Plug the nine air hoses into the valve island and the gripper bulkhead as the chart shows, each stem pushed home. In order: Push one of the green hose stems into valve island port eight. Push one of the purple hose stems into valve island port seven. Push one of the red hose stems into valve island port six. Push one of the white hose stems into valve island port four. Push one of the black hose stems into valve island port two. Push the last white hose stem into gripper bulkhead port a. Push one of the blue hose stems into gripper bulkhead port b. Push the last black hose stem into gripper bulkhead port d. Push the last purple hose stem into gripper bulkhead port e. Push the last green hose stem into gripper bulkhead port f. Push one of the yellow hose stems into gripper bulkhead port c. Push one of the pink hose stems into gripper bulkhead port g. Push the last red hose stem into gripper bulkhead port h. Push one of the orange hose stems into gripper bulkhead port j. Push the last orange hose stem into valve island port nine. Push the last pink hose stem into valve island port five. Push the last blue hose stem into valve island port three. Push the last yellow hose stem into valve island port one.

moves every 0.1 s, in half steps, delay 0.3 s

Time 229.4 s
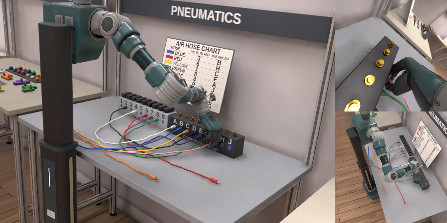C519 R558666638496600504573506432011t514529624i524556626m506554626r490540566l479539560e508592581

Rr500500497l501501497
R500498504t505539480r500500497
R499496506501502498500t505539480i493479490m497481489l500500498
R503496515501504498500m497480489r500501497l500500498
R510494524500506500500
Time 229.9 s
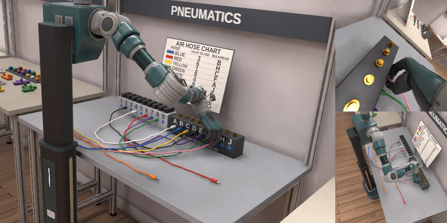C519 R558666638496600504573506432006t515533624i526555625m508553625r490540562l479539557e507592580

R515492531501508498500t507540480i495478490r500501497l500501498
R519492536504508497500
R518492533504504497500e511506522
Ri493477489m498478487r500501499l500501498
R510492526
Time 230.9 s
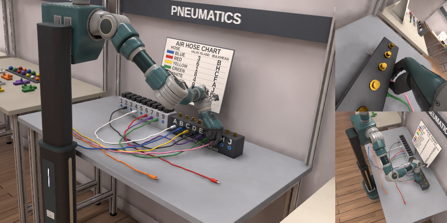C519 R559665640496600503567505426006t511534624i526555626m506554626r490542557l478541551e509596586

R490500494
R490500497
hold
hold
R495500502t505536482i493480491m498482489r500500501
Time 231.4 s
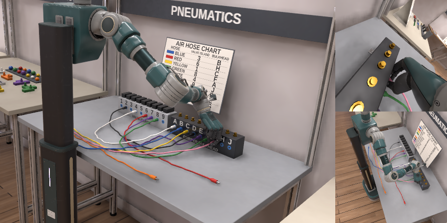C519 R559665639497600505573506432006t514533624i527555626m506553626r490543556l478542551e508592581

Rt502518493i496494496m500497495r500499502l500500502
Rt501495500i500511499m500514500r500498507l501497505
R494496494t500486501i503517500m499515500r500498508l501497507
R491482491t500483501i501516499m500519500
R486468488t500488501i500510500m500511500r500500504l500500504
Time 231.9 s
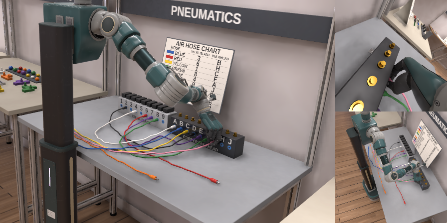C519 R559665639497600505573506432007t515533624i521556626m507554625r490542557l478542552e508592581

R474456476500504500500t500497500i500503500m500505500
R463450463500510500500e497456460
R454450447498518499500
R451456436497524501500
R465472428497536501500
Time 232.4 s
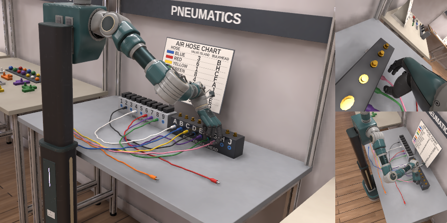C519 R556659636497600505572506431041t515518625i524575625m507575625r490540566l478539560e508588576

R485488425498546499500
R500502422498550499500
R507510422497550501500e471514486
R512512422497550501500e477512492
R512510422497550498500e478516495
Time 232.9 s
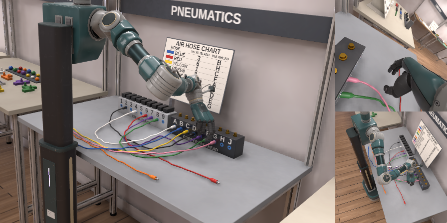C519 R547650618499600505550505414040t515519625i524574626m506574625r490540566l478539560e500583565

R512510422497550498500e480516498
R512510422497550501500e486516501
R513510423497550501500e491514504
R511510423497552501500e496514507
R511512426496554500500e502514513
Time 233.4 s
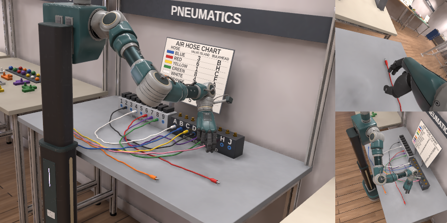C519 R550653596500600503505503400040t515520625i524574626m506574625r490540566l478539560e492587562

R509518434496552500500e508516518
R507532454498538499500e510516519
R504544472498520499500
R501546487498512499500
R499540497498508499500
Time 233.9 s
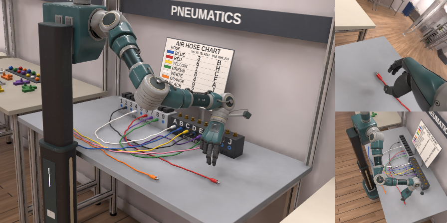C519 R554657576500600501457501410040t515520625i524574626m506574625r490540566l478539560e491591564

R497522501498504499500
R497506501500502500500
hold
hold
R498498503
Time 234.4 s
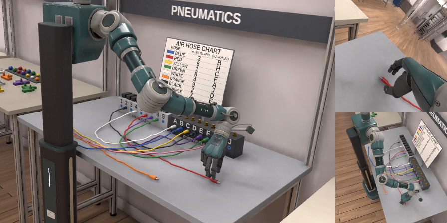C519 R555668572501600500446501416040t515520625i524574626m506574625r490540566l478539560e493595569

hold
R498498503
R500498504
hold
hold
hold
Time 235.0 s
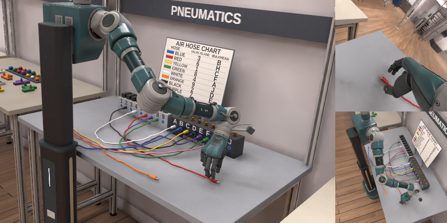C519 R555668572500600501446501416040t515520625i524574626m506574625r490540566l478539560e493595569

R496510500t500507500i500494500m500495500
R494522499
R496526500t500506500i500494500m500495500
R497522501t500505500i500494500m500495500
R497518501t500505500i500494500m500495500
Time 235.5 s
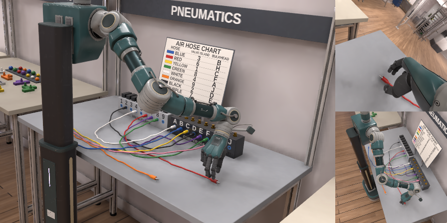C519 R555669572500600501446501416037t515521625i524573626m506573625r490540566l478539560e493596570

R497514501t500505500i500494500m500495500
Rt500505500i500493500m500495500
R497502501t500505500i500494500m500495500
Rt500505500i500493500m500495500
Rt500501499i499498499m500495500
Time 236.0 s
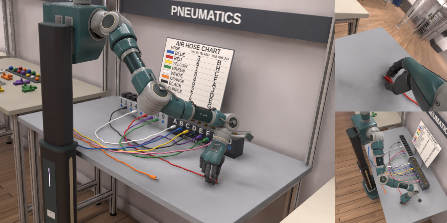C519 R554674572500600501446501416020t515530625i524564626m506565625r490540566l478539560e493598572

R499504502m500495500
R499504502m500495500
Rt501506499i499495499m500499499
Rt502513497i499492498m500497498r500500498l501500498
Rt502519494i499490497m499495496r500500497
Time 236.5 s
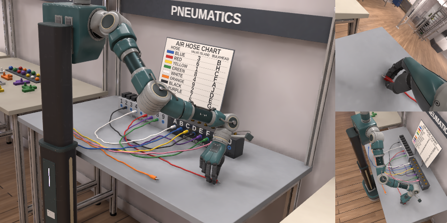C519 R555675572500600501446501416011t514532624i524558626m506558626r490540566l478539560e493598572

Rt502519494m499493496l501500497
R497500501r500500497
R497494501r500500497l501500497
R498482503r500500497
R495464509500498500500
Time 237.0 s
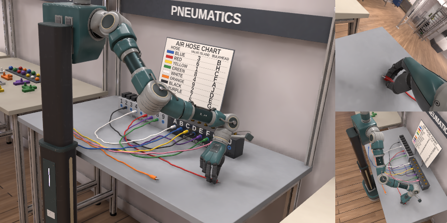C519 R555675572500600501446501416008t514533624i524556626m506557625r490540564l479539558e493598572

R495452513500494500500t503517495r500500497l500500498
R492444523500486500500e498476476
R491440532500478500500
R488454537500468500500r499501498l500501498
R488472542502458501500
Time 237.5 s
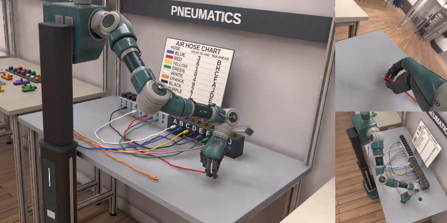C519 R554670573500600501447501415008t514534624i525556626m506557625r491540560l480539555e492596569

R487488543502454501500
R489498544502452501500t504517494r500501499l500501499
R489502544503450499500e502478485
R489502544503450499500e503476486
R487504543502452501500t503517494r500502499l500501500e504478489
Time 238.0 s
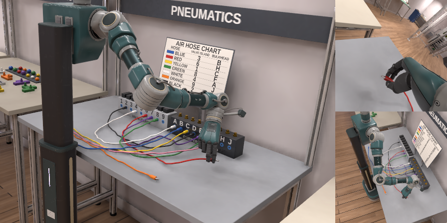C519 R552658583500600501477501403008t514534624i525556626m506557625r490541557l479540552e490590563

R489504544502452501500e505480491
R489502544502452501500e505480491
R487502543502452501500e507478492
R487502543503452502500e509476491
R489502544503450502500
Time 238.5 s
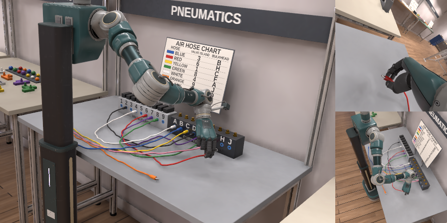C519 R549659595499600503524503403008t514534624i525557626m506557625r490543556l478542551e491585560

R495504545502450501500
R502504549502456501500
R518508554502472501500e536496522
R537510557501488498500e547510540
R549514560e548520550
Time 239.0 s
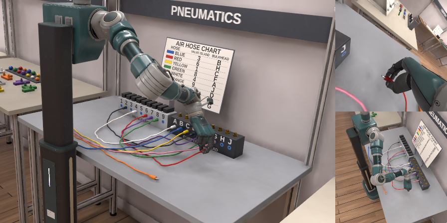C519 R547660607497600503565505424008t514534624i525557626m506557625r490543556l478542551e493579558

R552514559503498499500e541526553
R547510551e532524545
R535506540e522522538
R518502521i497490496m500493497
R503500506
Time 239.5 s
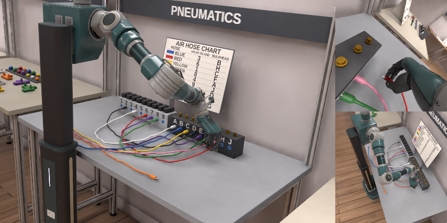C519 R557663622497600504575505434008t514534624i525557626m506557625r490543556l478542551e504582568

hold
hold
hold
hold
R497500498
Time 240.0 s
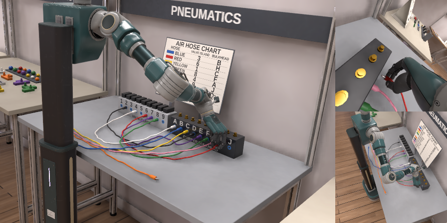C519 R562664628496600504575506434008t514534624i524557626m506557625r490543556l478542551e507585574

hold
hold
hold
hold
hold
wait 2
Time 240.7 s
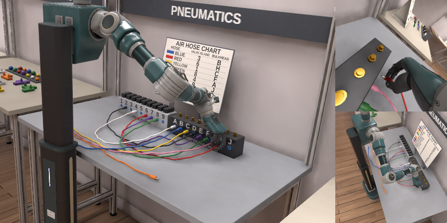C519 R562665628497600505575506434008t514534624i524557626m506557625r490543556l478542551e507585573

hold
R506500506501504498500
R511500513502506497500
R512500516501504498500
R509500512500502500500
R506498510
R502498508
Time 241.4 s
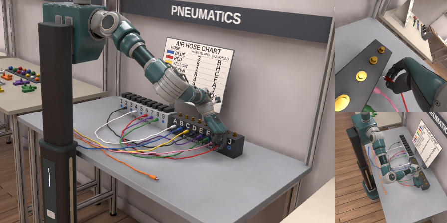C519 R564665629498600506573505432008t515534624i524557626m506557625r490543556l478542551e507587575

R501498503
hold
R500498500
hold
hold
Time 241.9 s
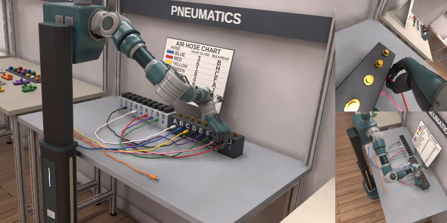C519 R566665631498600505573505432008t515534624i524557626m506557625r490543556l478542551e508588577

R500498504
R503498506
R503496506
hold
hold
